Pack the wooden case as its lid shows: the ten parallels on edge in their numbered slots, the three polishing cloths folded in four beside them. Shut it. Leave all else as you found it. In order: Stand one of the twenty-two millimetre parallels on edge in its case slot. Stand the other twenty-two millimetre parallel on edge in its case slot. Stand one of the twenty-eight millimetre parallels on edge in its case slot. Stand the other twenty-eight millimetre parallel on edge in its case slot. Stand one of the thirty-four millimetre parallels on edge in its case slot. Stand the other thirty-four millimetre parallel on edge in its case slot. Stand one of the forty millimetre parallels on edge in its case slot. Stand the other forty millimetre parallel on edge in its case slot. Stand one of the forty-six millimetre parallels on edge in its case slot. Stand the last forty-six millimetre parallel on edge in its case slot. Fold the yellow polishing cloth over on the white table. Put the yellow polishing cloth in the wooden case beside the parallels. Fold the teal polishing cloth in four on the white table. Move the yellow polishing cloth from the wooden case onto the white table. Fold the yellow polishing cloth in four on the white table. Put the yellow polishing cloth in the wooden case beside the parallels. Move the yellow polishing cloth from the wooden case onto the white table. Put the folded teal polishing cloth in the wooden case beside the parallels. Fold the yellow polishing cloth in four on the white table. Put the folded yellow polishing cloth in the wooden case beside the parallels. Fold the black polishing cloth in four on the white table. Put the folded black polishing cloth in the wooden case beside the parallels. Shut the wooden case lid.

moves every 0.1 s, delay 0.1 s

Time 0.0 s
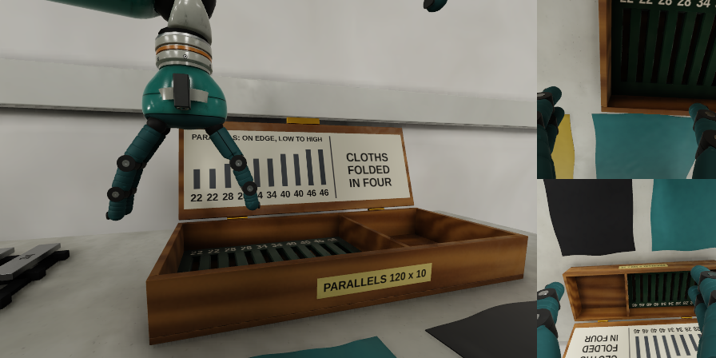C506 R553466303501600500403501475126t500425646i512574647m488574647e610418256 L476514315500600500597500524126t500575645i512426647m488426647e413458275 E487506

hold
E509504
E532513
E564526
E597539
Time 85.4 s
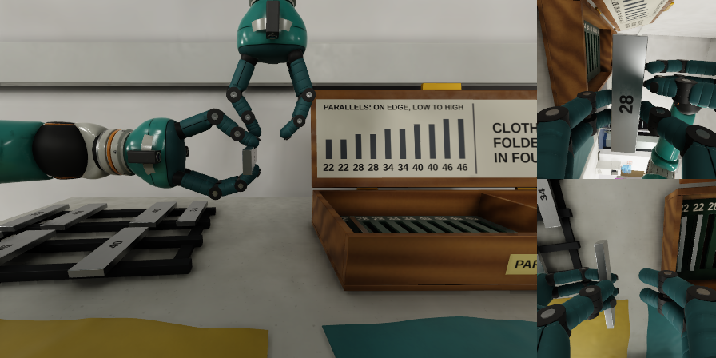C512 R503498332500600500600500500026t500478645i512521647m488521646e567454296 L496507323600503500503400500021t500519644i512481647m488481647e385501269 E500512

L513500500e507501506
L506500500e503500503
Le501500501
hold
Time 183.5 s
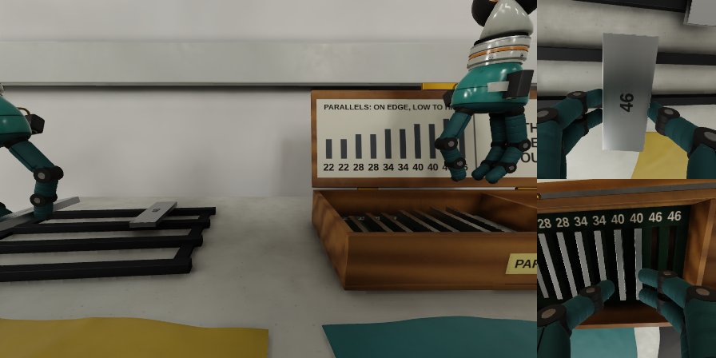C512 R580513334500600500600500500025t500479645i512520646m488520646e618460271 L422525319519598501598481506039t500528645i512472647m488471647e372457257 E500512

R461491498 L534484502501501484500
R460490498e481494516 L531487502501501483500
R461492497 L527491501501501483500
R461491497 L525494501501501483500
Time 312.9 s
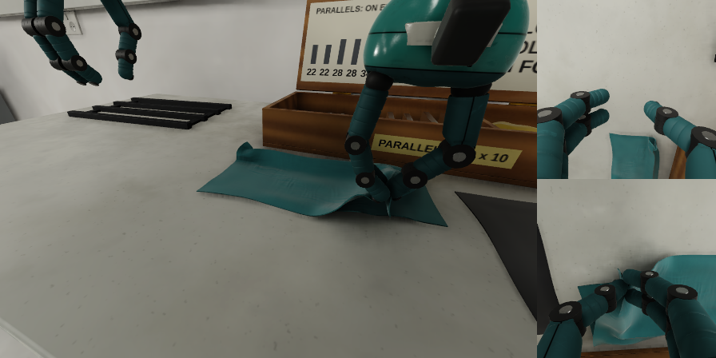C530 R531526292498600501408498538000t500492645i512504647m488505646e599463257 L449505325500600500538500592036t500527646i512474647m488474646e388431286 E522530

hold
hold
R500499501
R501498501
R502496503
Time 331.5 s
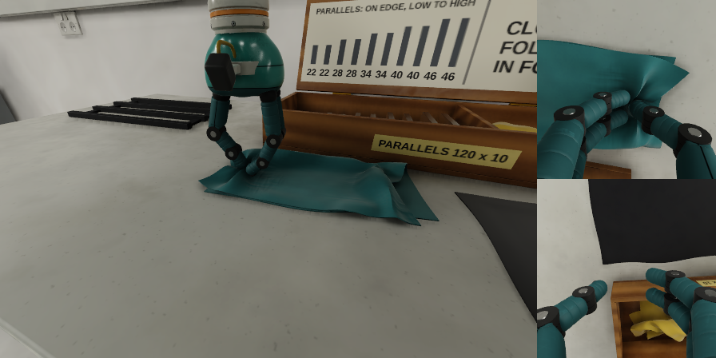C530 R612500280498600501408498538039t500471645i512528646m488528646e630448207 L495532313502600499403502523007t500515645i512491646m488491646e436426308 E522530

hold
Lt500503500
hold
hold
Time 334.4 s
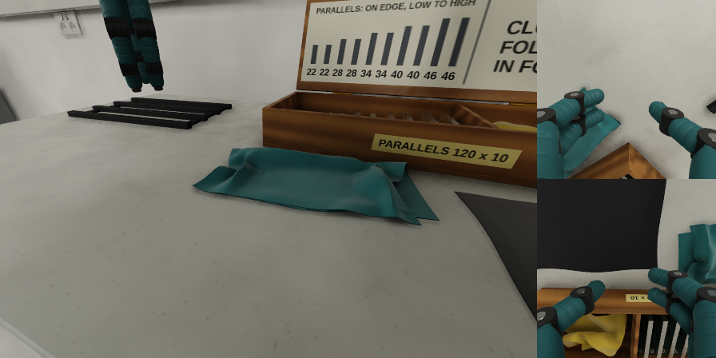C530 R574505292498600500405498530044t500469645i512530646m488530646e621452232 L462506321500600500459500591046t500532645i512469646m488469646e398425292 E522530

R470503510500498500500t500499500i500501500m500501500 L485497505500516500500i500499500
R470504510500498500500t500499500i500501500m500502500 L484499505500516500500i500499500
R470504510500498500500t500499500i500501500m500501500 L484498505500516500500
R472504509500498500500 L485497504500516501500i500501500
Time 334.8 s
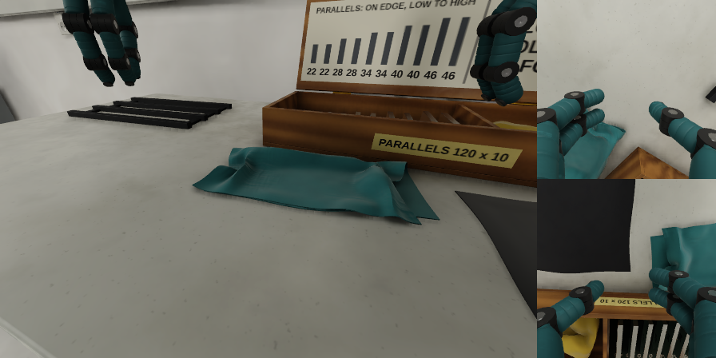C529 R558506301498600500403498524046t500468645i512531646m488531646e612453247 L451505325500600500481500598046t500532645i512469646m488469646e389428289 E522530

R475507508 L485498504500516501500t500499500i500501500
R478509508501499501500 L485498505500516500500
R481511508 L485498505500516500500
R484512508500499500500 L484498505500515500500
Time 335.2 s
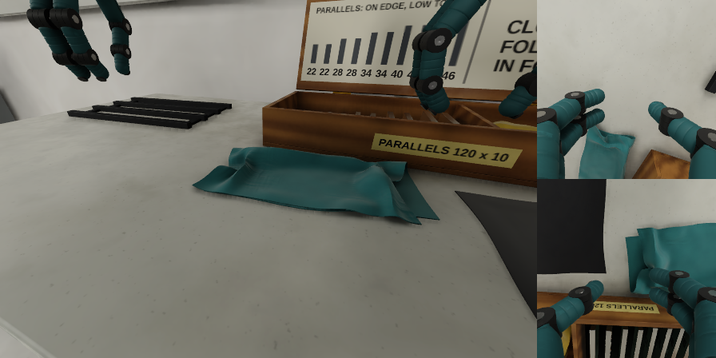C529 R547509305497600501403497522047t500467645i512531646m488531646e605455255 L445504327500600500505500600045t500531645i512470646m488469646e385430286 E522530

R485513507e487504511 L485498505500515500500
R485513507500499500500e488503510 L485498505500515501500
R487511506 L487498504500513501500
R490509504 L491498502500510500500
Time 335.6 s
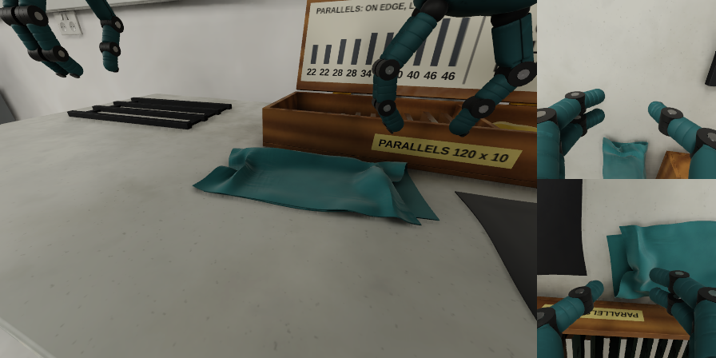C530 R544515304498600500403498523047t500467645i512531646m488531646e602457255 L442503328500600500530500595045t500531645i512470646m488469646e385432283 E522530

R494505503 L495498502500507500500
R497503501 L497500501
L499500500500501500500
hold
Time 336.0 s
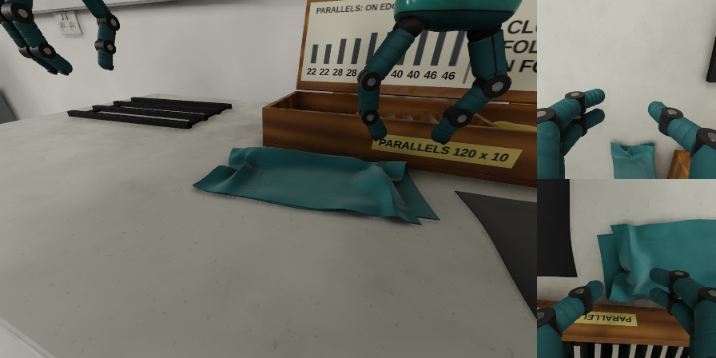C529 R538517309498600500402498521047t500467645i512531646m488531646e597459262 L436502330500600500536500593045t500531645i512470646m488469646e380434282 E522530

R500500500
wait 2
R500501500
R500504500
R500510501500499500500
R500515502
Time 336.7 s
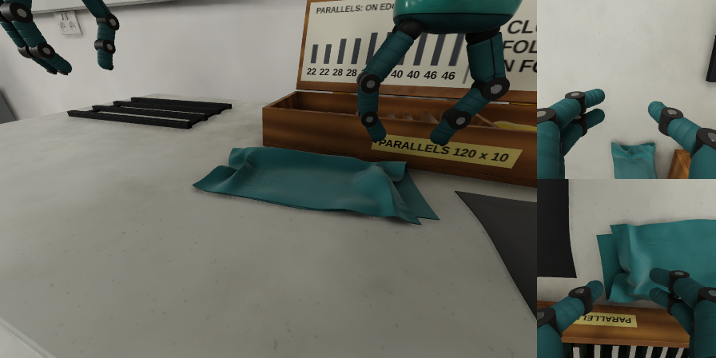C529 R538518309498600501402498521047t500467645i512531646m488531646e597459262 L436502330500600500536500593045t500531645i512470646m488469646e380434282 E522530

R500519502500499500500
R500522501
R500522501
R500519501
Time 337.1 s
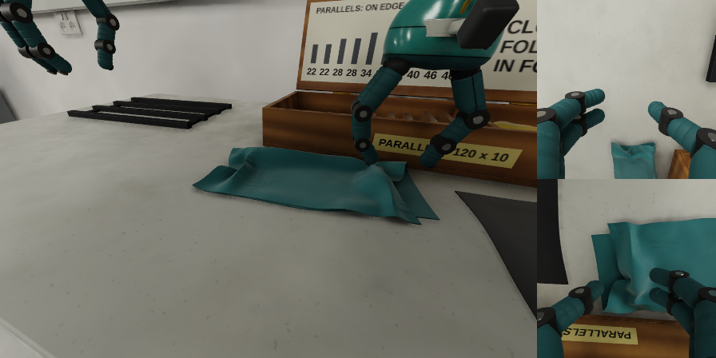C529 R538526310498600500402498520047t500467645i512531646m488531646e596464262 L436502330500600500536500593045t500531645i512470646m488469646e380434282 E522530

R500514501
R500510501
R500508500
R500506500
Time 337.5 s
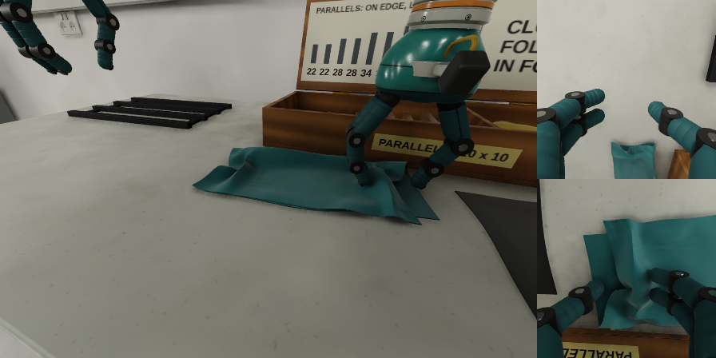C529 R538533310498600500402498520047t500467645i512531646m488531646e596468262 L436502330500600500536500593045t500531645i512470646m488469646e380434282 E522530

R500503500
R500503500
hold
hold
R500502500500499501500t500504500i500495500m500496500
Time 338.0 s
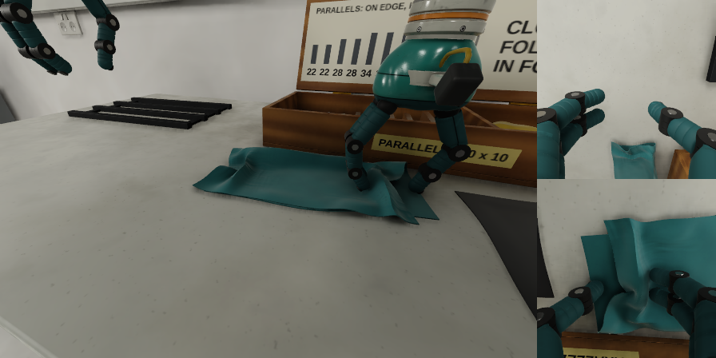C529 R538534310498600500402498520047t500467645i512531646m488531646e596468263 L436502330500600500536500593045t500531645i512470646m488469646e380434282 E522530

hold
Rm500496500
Rt500504500i500495500m500496500
Ri500495500m500496500
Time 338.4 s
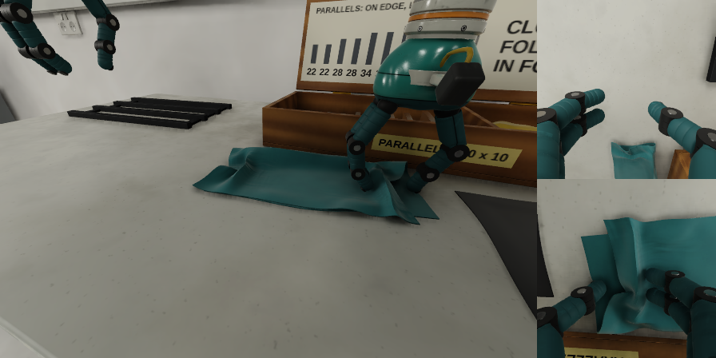C529 R538534310498600501402498519040t500470645i512527646m488528646e596468262 L436502330500600500536500593045t500531645i512470646m488469646e380434282 E522530

Rt500504500m500496500
Ri500495500m500496500
Rt500504500i500495500m500496500
Rt500503501i500495500m500496500
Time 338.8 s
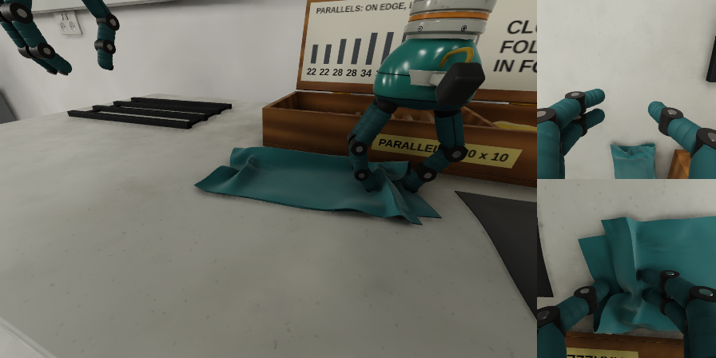C529 R538534310498600501402498519032t500474645i512522646m488523646e596468262 L436502330500600500536500593045t500531645i512470646m488469646e380434282 E522530

Rt500503501i500495500m500496500
Rt500503501i500495500m500496500
Rt500504500i500495500m500496500
R500503500t500505500i500495500m500496500
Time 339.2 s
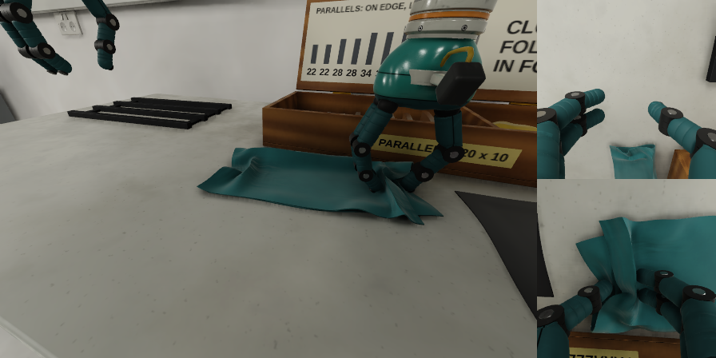C529 R538534310498600501402498519024t500477645i512516647m488519646e596468262 L436502330500600500536500593045t500531645i512470646m488469646e380434282 E522530

Rt500505500i500495500m500496500
Ri500495500m500496500
Rt500504500i500495500m500496500
Rt500504500i500495500m500496500
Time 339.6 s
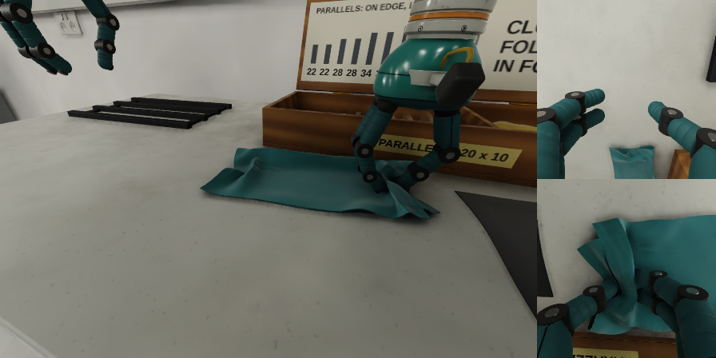C529 R538534310498600501402498519014t500482645i512511647m488515646e596468262 L436502330500600500536500593045t500531645i512470646m488469646e380434282 E522530

Ri500495500m500496501
Rt500504501i500495500m500496500
Ri500495500m500495500
Rt500505500i500494500m500494500
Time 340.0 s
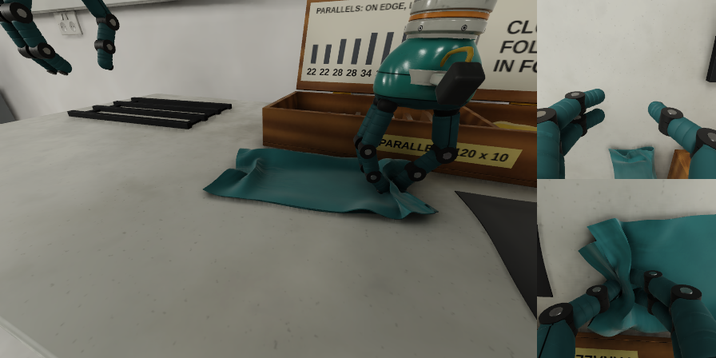C529 R538534310497600501402497519006t500485646i512507647m488511647e596468262 L436502330500600500536500593045t500531645i512470646m488469646e380434282 E522530

Rt500501500i500494500m500495500
Ri500494499m500494499
Ri500498499m500493499
Rt500501499
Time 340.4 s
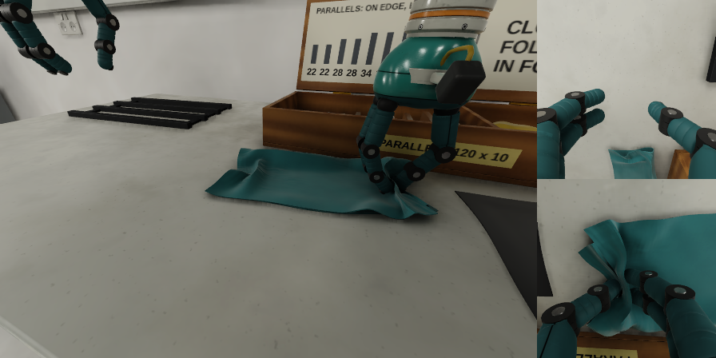C529 R537534310497600501402497519003t500485646i512504648m488506647e596468262 L436502330500600500536500593045t500531645i512470646m488469646e380434282 E522530

Rt500505498i500495498m500498499
Rt500508497i500492497m500496497
Rt500510496i500491496m500494496
Rm500494497
hold
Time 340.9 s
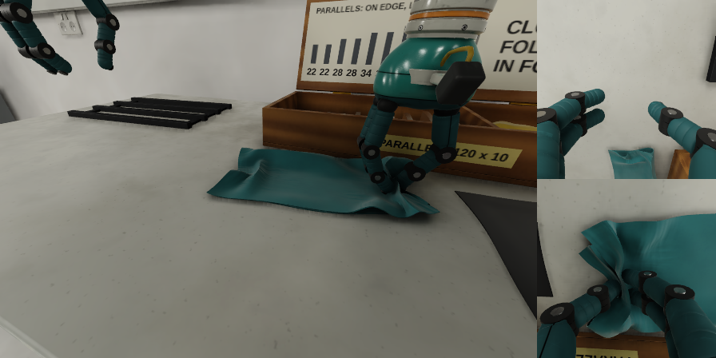C529 R538534310497600501402497519001t500486646i512503647m488505647e596468262 L436502330500600500536500593045t500531645i512470646m488469646e380434282 E522530

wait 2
R500502499
R500501500
R499497500500500499500
R498493500499500498500
R497489500499500497500
